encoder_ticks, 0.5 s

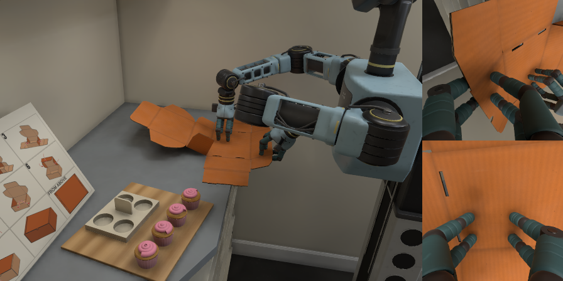R joints 88 56 -99 97 -93 79 126, 490 -277 877, 0 -1 -100, -8 100 -1, 48, tips 18 -33 131, 19 31 130, -19 32 130, -19 -33 131. L joints 93 -13 -110 111 -135 78 126, 318 -167 890, 56 -30 -77, 79 -8 61, 12, tips 19 4 131, 19 -24 131, -19 -21 131, -19 4 131. Torso joints 678. Base. Camera 243 933 1463, 22 -87 -45, -97 -26 3
3047,2689,919,3148,991,2950,3484,48,18,-33,131,19,31,130,-19,32,130,-19,-33,131,3103,1899,791,3309,509,2938,3480,12,19,4,131,19,-24,131,-19,-21,131,-19,4,131,678,0,0,2048

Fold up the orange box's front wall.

3035,2688,914,3141,989,2936,3478,55,18,-36,131,19,35,131,-19,35,131,-19,-35,131,3098,2014,889,3281,680,2838,3326,0,19,-26,108,19,23,102,-19,24,100,-19,-37,93,678,0,0,2048
